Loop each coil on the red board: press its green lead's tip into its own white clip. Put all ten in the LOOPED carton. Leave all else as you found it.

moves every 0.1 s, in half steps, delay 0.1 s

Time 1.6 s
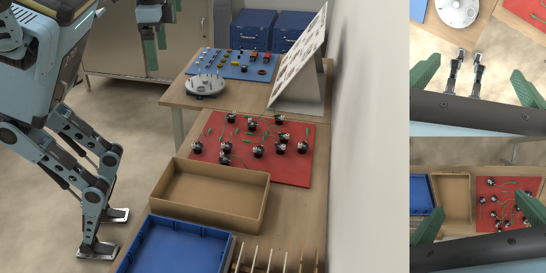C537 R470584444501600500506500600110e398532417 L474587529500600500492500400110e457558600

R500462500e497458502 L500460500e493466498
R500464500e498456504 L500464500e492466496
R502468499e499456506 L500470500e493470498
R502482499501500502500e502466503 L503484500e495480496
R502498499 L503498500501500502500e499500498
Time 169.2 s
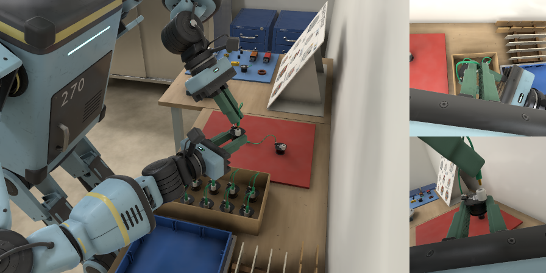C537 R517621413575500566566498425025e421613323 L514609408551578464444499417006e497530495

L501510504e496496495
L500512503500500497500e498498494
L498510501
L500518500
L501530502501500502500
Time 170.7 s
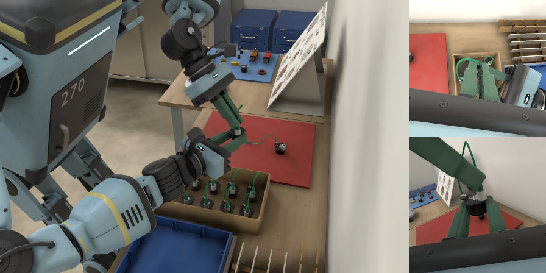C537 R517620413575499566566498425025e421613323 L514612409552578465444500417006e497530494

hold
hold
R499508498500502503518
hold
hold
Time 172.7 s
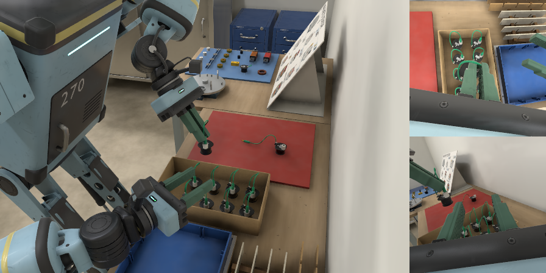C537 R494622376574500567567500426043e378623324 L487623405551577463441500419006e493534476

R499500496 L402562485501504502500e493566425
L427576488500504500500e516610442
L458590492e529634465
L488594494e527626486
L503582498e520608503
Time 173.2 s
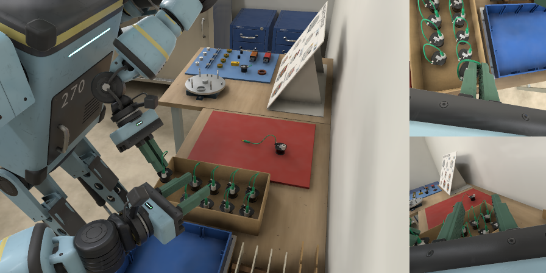C537 R494622375574500567567500426043e377623324 L470644402550578462439500420006e496561463

L506562501e517586512
L504544502e509562511
L501534502
L500522500500500500510
L500512500
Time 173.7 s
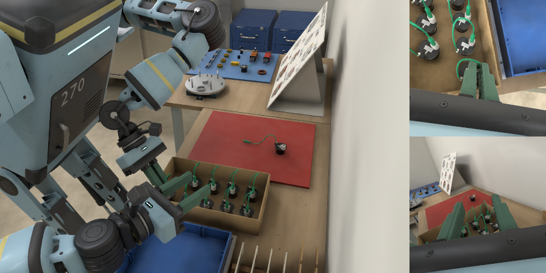C537 R494622376574500567567500426043e377623324 L471656402550578462439500420007e497576464

hold
hold
hold
hold
L491484507
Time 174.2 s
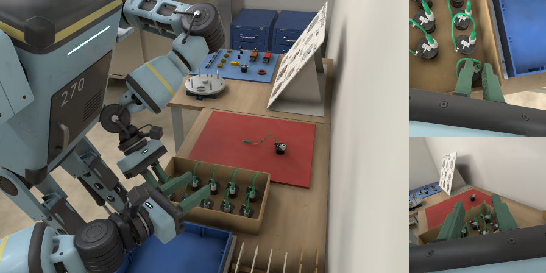C537 R494622376574500567567500426043e377623324 L471656402550578462439500420016e498577464

L479466516
L474452522
L477448526501500502525e505466506
L505448526505498506500e516458528
L540452529509496511500e530456558
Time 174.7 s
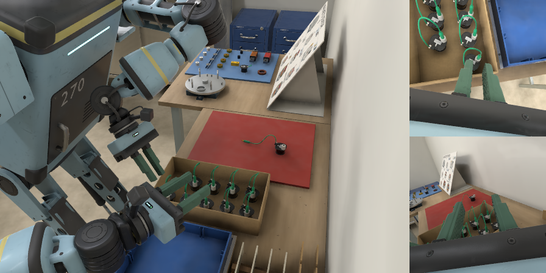C537 R493622375574500567567500426043e377623324 L467644408548579463440500420031e500569467

L573466539511494517500e541462592
L595482548512492519500e543470611
L606496555513492520500e535480614
L606502555513494520500e526488612
L607504554513494520500e517490603
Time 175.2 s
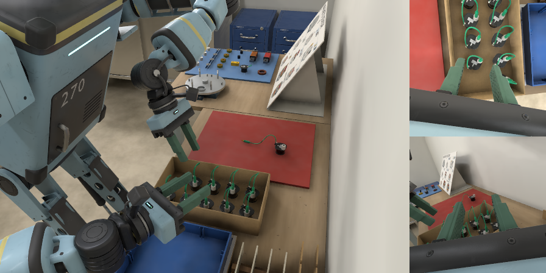C537 R494622376574500567567500426043e377623324 L495640422534591477445499416041e509562496

L608504555511492521500e507494588
L607508557511492521500e504502578
L607506557512494519500e501504560
L606508555513494520500
L606504555513494520500
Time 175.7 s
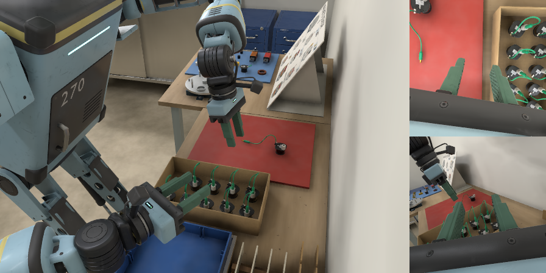C537 R494622376574500567567500426043e377623324 L524641437516598489451498413041e511563515

L606504555513494520500
L603508555512494519500
L589520547512494516500
L572532538510496513500
L543542523506498508500e503526478
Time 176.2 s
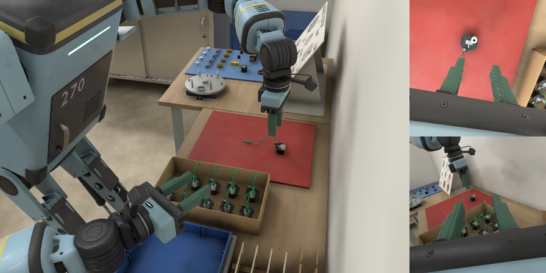C537 R494622376574500567567500426043e377623324 L547646448501600499456500410041e511570515

L520542510
L507526502
hold
hold
hold
L500514497
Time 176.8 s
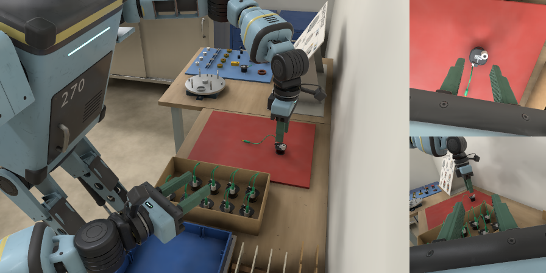C537 R494622376574500567567500426043e377623324 L549651449500600500456500410041e511573513

L500528497500498500500
L500536497
L502534499
L500534500
L500532500
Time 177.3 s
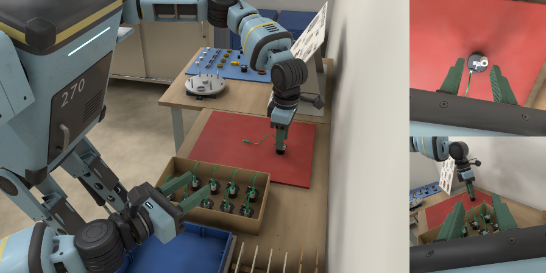C537 R494622376574500567567500426043e377623324 L549659449500600500457500410041e511578511

L500520500
hold
hold
L500500500500500500460
hold
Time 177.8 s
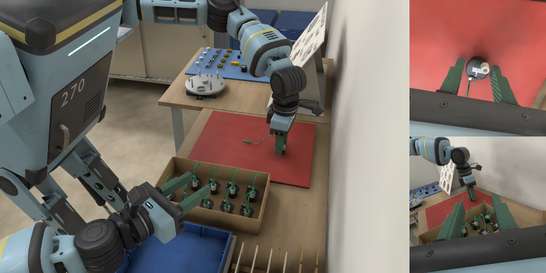C537 R494622376574500567567500426043e377623324 L549663449500600500457500410040e511580510

hold
hold
L500498500
L500482500
L500462500e500472507
L500436500e500458510
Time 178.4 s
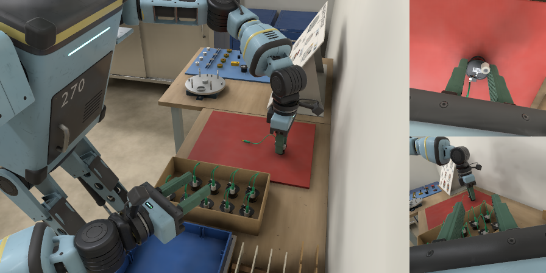C537 R494622376574500567567500426043e377623324 L549659449500600500457500410032e511577511

L499416498e500452513
L490406490500502500500e499448508
L480406480500506500500
L463418458500512500500
R502502503 L445442439501518502500
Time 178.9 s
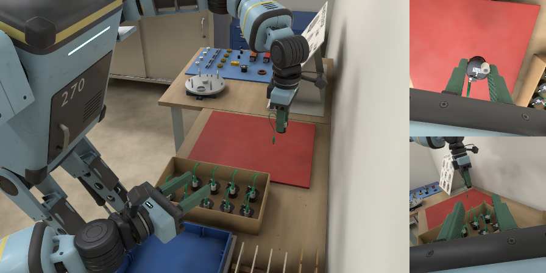C537 R494622376574500567567500426043e377623324 L545635444500600500452500412032e511564512

R509500518 L433456426501520502500e496472455
R518498537 L428466419500522500500e494474449
R529496561 L426470418500524500500e492478443
R540498581 L427472422500524500500
R542496587497500500500 L435472429498520501500
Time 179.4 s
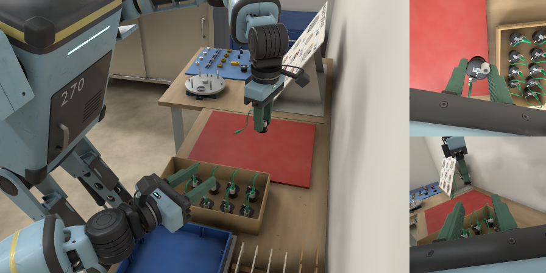C537 R500622388574500567567500426043e388624324 L525625423501600501435501424032e509558498

R540496585 L441476437498518501500
R533498568 L455482451500514500500
R525500549 L468486464500510500500
R512500526 L483494481
R503500508 L495498494500502500500
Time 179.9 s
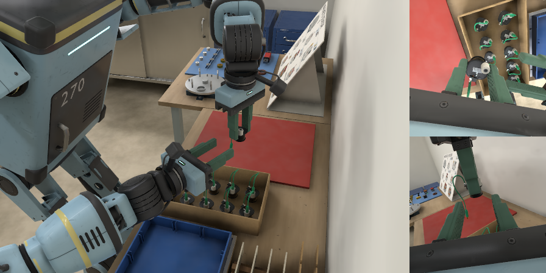C537 R508621404574500567567499426043e406617321 L514621412500600500427500432032e507557488

hold
R500500500499500498500
hold
hold
R513500510
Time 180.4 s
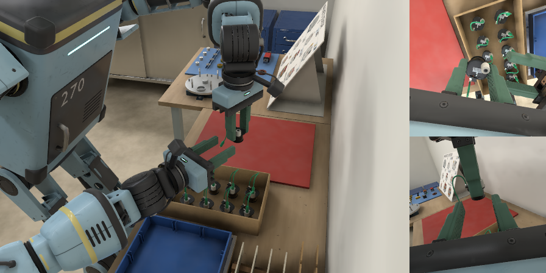C537 R508621404574500567567498426043e406617321 L514621411500600500426500432032e507557488

R526502523
R533502530
R533502530
R528500524
R519500518
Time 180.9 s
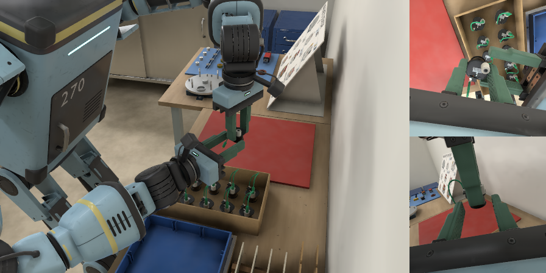C537 R516622411574500567567498426043e418614323 L514621411500600500426500432032e507557488

R510500510
hold
hold
R500500500500500500460
R500500500500500500460
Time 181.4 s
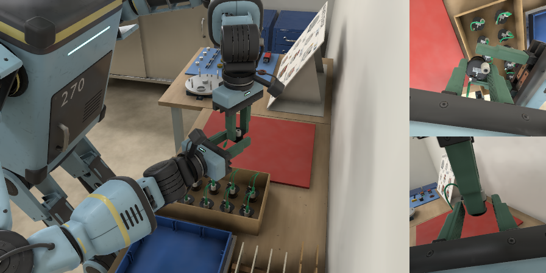C537 R517622413574500567567498426042e420614324 L514621411500600500426500432032e507557488

R500500500500500500460
R500500500500500500472
hold
hold
L498500501500500500513
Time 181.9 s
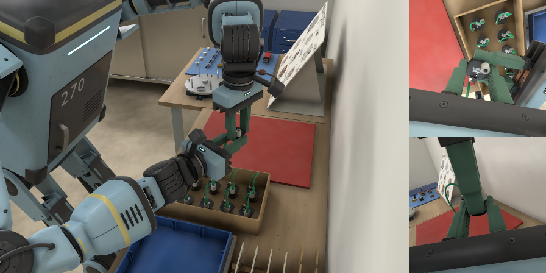C537 R517622413574500567567498426025e420614324 L514621411500600500426500432034e507557488

Le498492501
hold
hold
L500490500
L497474502
